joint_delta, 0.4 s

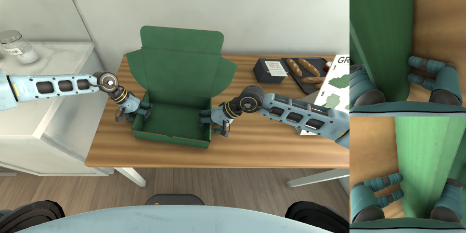R joints 63 61 -81 117 -95 57 151, 416 -126 6, 7 47 -88, 14 87 47, 11, tips 19 -15 107, 19 12 108, -19 12 108, -19 -15 107. L joints 97 48 -120 98 -63 50 116, 460 137 1, -6 -44 -90, 14 89 -44, 15, tips 19 8 107, 19 -23 109, -19 -23 108, -19 7 107. Torso joints 669. Base. Head 0 56. Camera 120 0 517, 56 0 -83, 0 -100 0

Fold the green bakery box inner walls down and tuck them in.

R495487491484485507502489t500502499i500495495m500494495r500506496 L484485498486500492497498t500500500i500502500m500501500r500499500 T499 B500500500
